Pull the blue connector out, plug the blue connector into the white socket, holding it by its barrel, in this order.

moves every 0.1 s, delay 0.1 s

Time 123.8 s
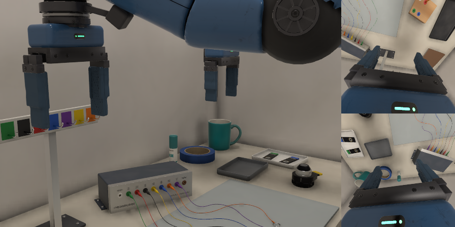C511 R532537481500600500441500419094e599494440 L464529380500600500441500419094e534495348

hold
R500502500 L500502500
R500509500e500509500 L500509500e500509500
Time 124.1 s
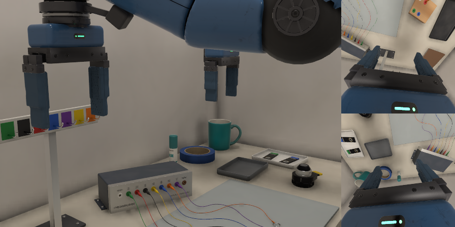C511 R532537481500600500441500419094e599494440 L464529380500600500441500419094e534495348

R500518500e500518500 L501518500e500518500
R500523499e500522500 L501522500e501522500
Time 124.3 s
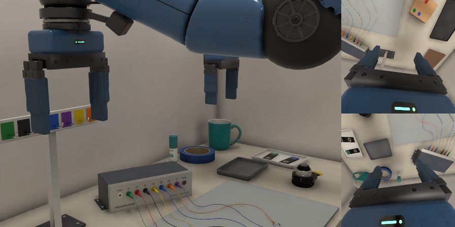C511 R532541481500600500441500419094e599498440 L465533380500600500441500419094e534499348

R500522500e500521500 L499521500e500521500
R500518500e500521500 L499518500e499520500
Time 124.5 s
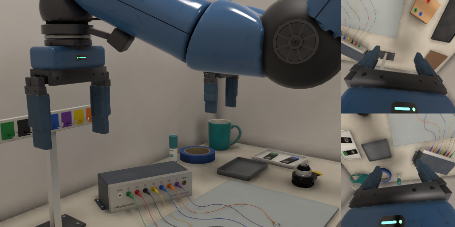C511 R532546481500600500441500419094e599503440 L464538380500600500441500419094e534503348

R501511500e500515500 L500511500e499515500
hold
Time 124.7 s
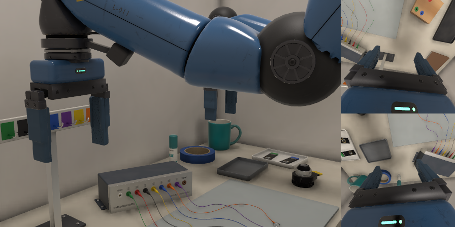C511 R532549481500600500441500419094e599506440 L464541380500600500441500419094e534507348

hold
hold
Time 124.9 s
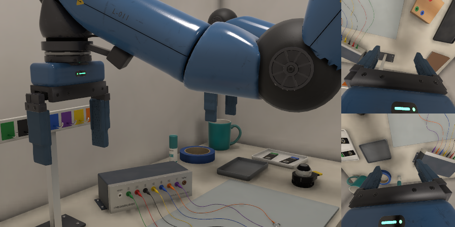C511 R532549481500600500441500419094e599506440 L464541380500600500441500419094e533507348

hold
hold
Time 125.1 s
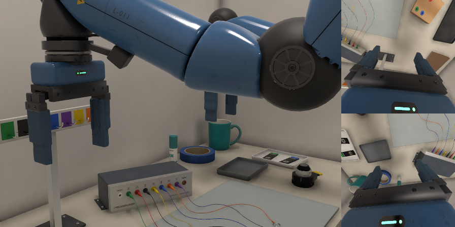C511 R532549481500600500441500419094e599506440 L464541380500600500441500419094e534507348

L505506510502502502460
L512513522505504504460
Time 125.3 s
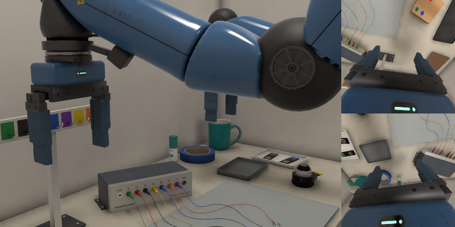C511 R532549481500600500441500419094e599506440 L465542382499600501440500420094e535508348

R500499500 L518518532507507506460
L521522539508508507460
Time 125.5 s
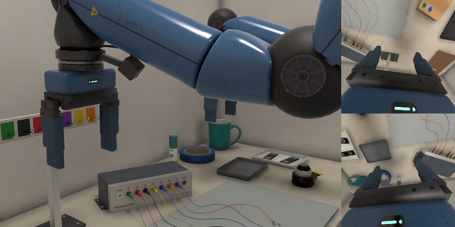C511 R532549481500600500441500419094e599506440 L469546388495600507436502423076e540510348

L523524542509509508460
L522524542510509508460
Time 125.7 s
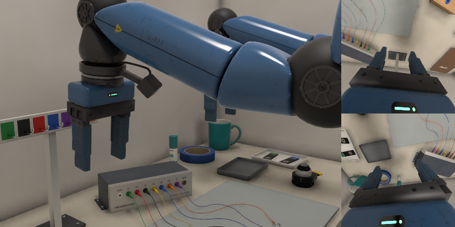C511 R532549481500600500441500419094e599506441 L473550396491599512432502426054e543512348

L522524542510509508463
L523523543510509508500
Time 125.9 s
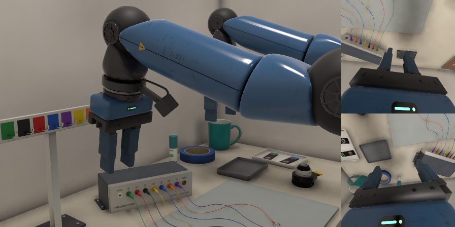C511 R532549481500600500441500419094e599506441 L479557407485596522426503433018e551515348

L523524543510509508500
L523524543510509508500
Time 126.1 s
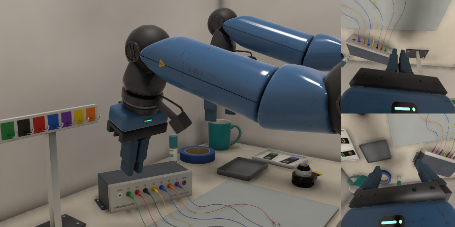C511 R532549481500600500441500419094e599506441 L484562417481594529421503438010e555517348

L523523543510509508500
L523522541510508508500
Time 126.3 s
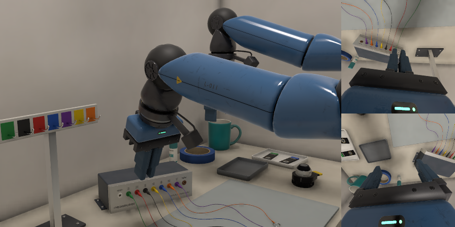C511 R532549481500600500441500419094e599506441 L489568427478590538417503444010e559517348

L520520537509507508500
L517517531507507506500
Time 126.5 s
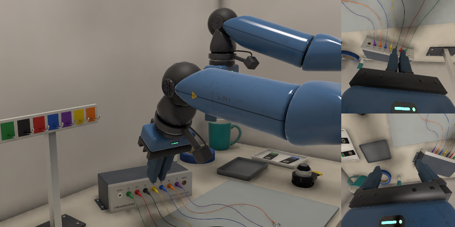C511 R532549481500600500441500419094e599506441 L494572435475586545414501449010e561518348

L513512522505505504500
L508507514504503503500
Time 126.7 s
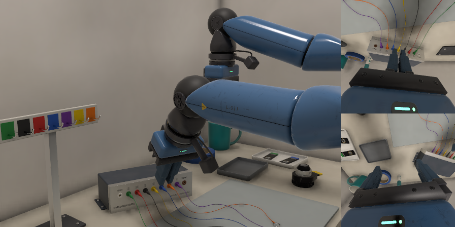C511 R532549481500600500441500419094e599506441 L497575440474583549412500453010e562518349

L504503507
hold
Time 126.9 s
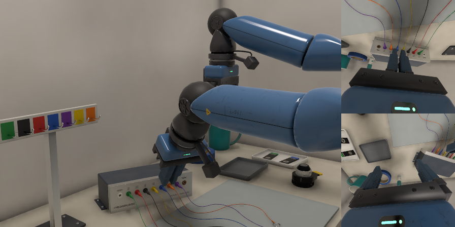C511 R532549481500600500441500419094e599506441 L498576442474582551411500454010e562518350

L500500500
hold
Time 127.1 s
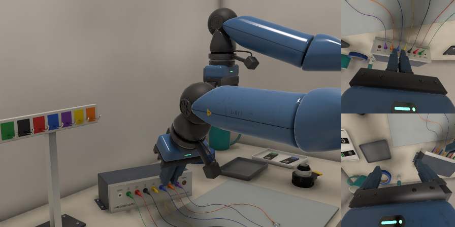C511 R532549481500600500441500419094e599506441 L498576442474582551411500454010e562518350

hold
hold
L499504503
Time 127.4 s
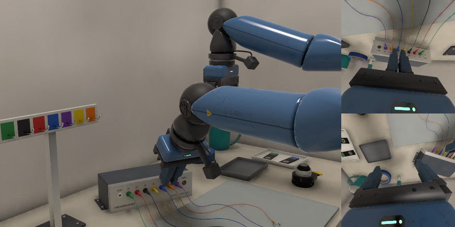C511 R532549481500600500441500419094e599506441 L498576442474582551411500454010e562518350

L498508505
L497511505
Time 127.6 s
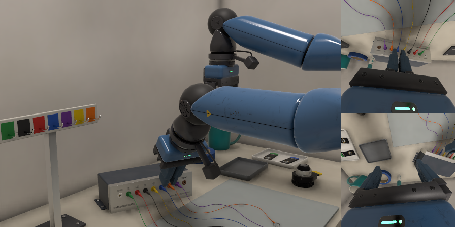C511 R532549481500600500441500419094e599506441 L497578443474582551411500454010e561517351

L497511505
L498512504
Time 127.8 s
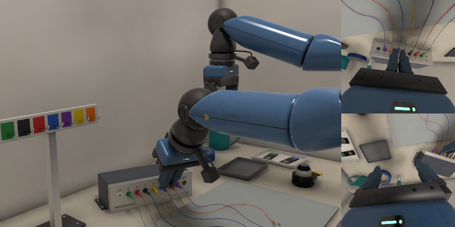C511 R532549481500600500441500419094e599506441 L497580444474582551411500454010e560516353

L499511503
L500510501
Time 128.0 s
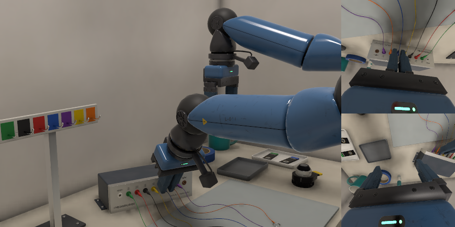C511 R532549481500600500441500419094e599506441 L496582445474582551411500454010e559516353

L500508500
hold
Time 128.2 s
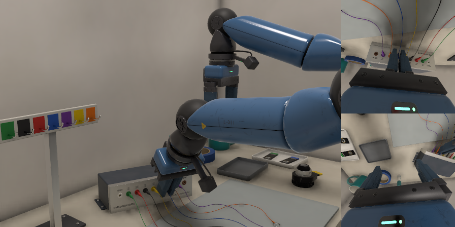C511 R532549481500600500441500419094e599506441 L496585445474582551411500454010e559516354

hold
L500500500500500500490
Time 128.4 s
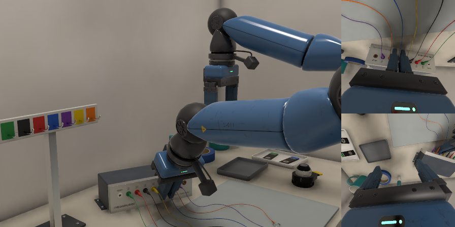C511 R532549481500600500441500419094e599506441 L496586445474582551411500454010e558516354

L500500500
hold
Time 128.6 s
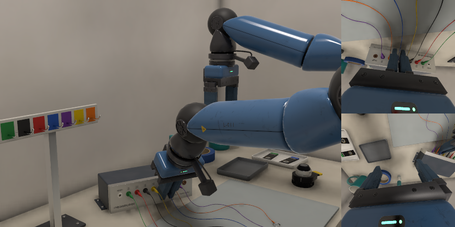C511 R532549481500600500441500419094e599506441 L496586445474582551411500454010e558516355

hold
hold
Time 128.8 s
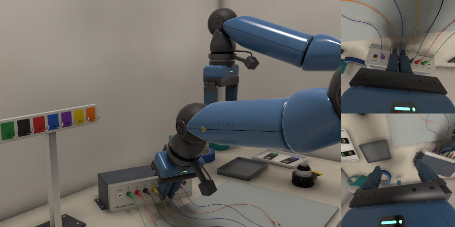C511 R532549481500600500441500419094e599506441 L496586445474582551411500454005e558516355

hold
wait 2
R499502499501501501500 L501499498
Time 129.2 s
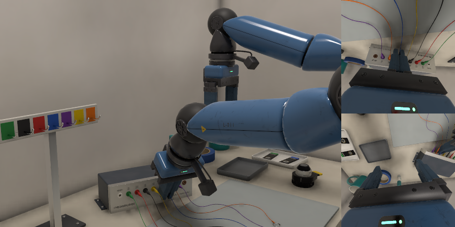C511 R532549481500600500441500419094e599506441 L496586445474582551411500454005e558515355

R497504498501501502500 L502499496
R496505496502501502500 L503499494
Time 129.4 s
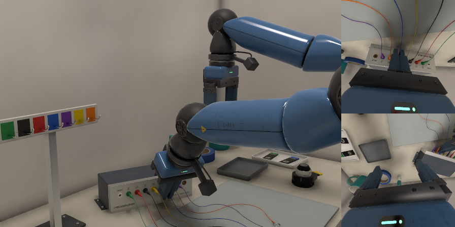C511 R531550481499600501440500420094e599507440 L496586445474582551411500454005e559516354

R496505495503502503500 L504499491
R496505495503502504500 L505498490
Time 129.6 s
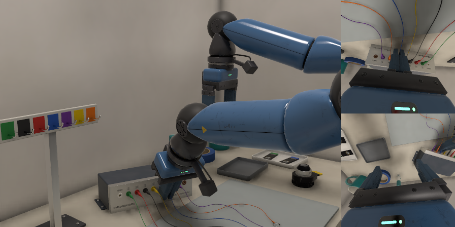C511 R530552480497600503439500421094e600508439 L497586444474582551411500454005e560516353

R496506496503502504500 L505497491
R495507496503502503500 L503493495
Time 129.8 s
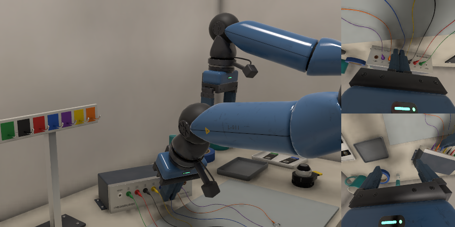C511 R529553479494600505438500422094e601509437 L498585442474582551411500454005e561517351

R494508497503502503500 L501488497
R493508498503502503500 L499486498
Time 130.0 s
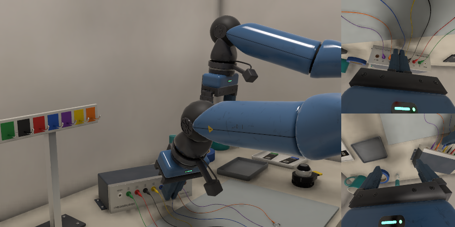C511 R528555478492599508437501423094e602509436 L498582441474582551411500454005e562518350

R494507497503502503500 L497487497
R495506496503502503500 L491489494
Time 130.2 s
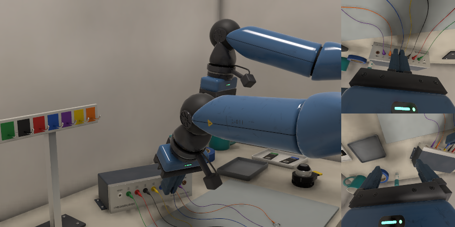C511 R526557478490599510435501424094e602510435 L497580441474582551411500454005e562518349

R495506496503502504500 L485492491
R495506496503502504500 L478496488
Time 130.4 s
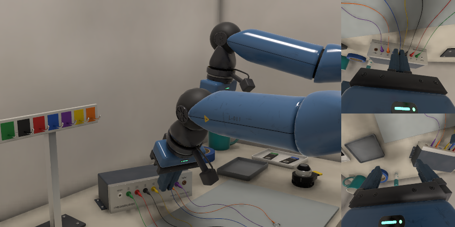C511 R525558477487598512434501425094e603511434 L494578439474582551411500454005e561518349

R495507496503502503500 L473499487
R494508496502502503500 L471501486
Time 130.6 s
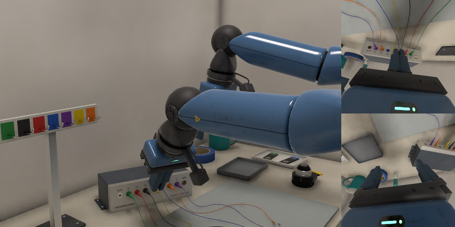C511 R524559476485598515433501426094e604511433 L488578436474582551411500454005e558517349

R494507497502502504500 L472500486
R495506497503502504500 L477502488
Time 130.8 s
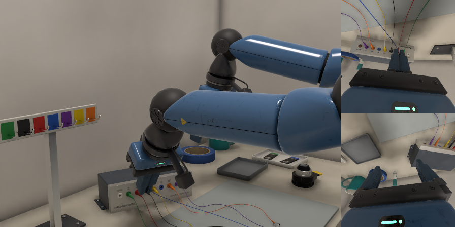C511 R523561475483597517432500427094e605512432 L482578433474582551411500454005e555516349

R495506496503502503500 L482505491
R495507496503502503500 L488510495500500501500
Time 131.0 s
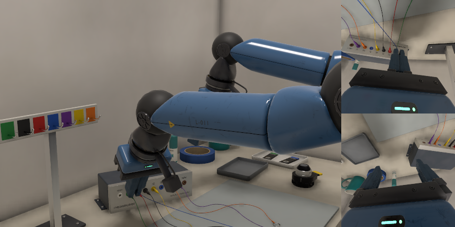C511 R521563474481596519431501428094e605513431 L478579431474582551411500454005e553515350

R495507497503502503500 L493514499
R495506497503502503500 L496514502
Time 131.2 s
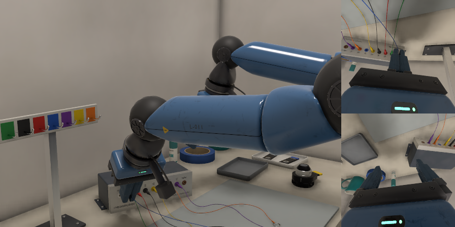C511 R521564474479596521430501429094e606513430 L476581430473582551411500454005e552515350

R496504498502502503500 L499512502
R497503498501501502500 L500507501
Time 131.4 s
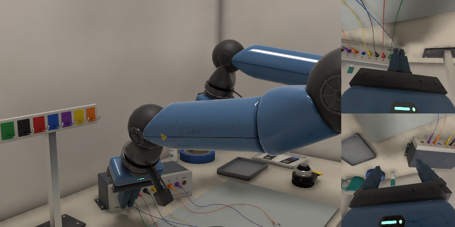C511 R519566473477594524428500430094e607513429 L475585431473582551411500454005e550514352

R498502498501501501500 L500503501
R500501499
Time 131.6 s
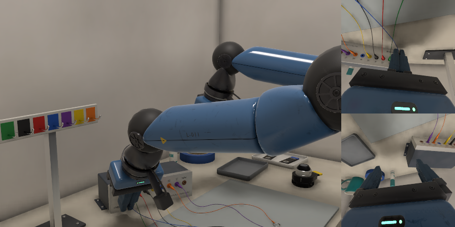C511 R519566473477594525428500431094e607513428 L475586431473582551411500454005e550514352

hold
hold
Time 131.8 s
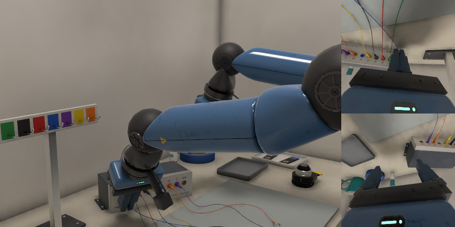C511 R519566473477594525428500431094e607514428 L475586431473582551411500454005e549514352

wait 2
L500500500
L499500501
L499499502
